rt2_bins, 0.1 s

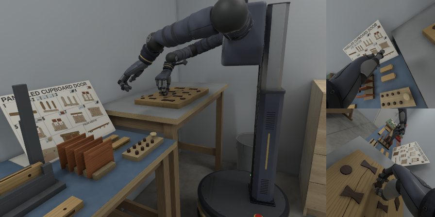R 445 46 899, 1 5 -100, 26 96 5, 18, tips 15 30 124, 24 63 125, 6 64 125, -10 42 56, -22 42 51. L 467 385 973, 0 0 -100, -100 0 0, 0, tips 64 -96 80, 23 -81 105, 5 -84 111, -13 -78 106, -32 -69 91. Base. Camera 92 1173 1133, 30 -91 -27, -95 -30 -5

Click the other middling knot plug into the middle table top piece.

0 128 128 124 128 128 128 247 128 128 128 128 128 128 128 128 128 128 128 128 128 128 128 128 128 128 128 128 128 255 128 128 128 128 128 128 128 128 128 128 128 128 128 128 128 128 128 128
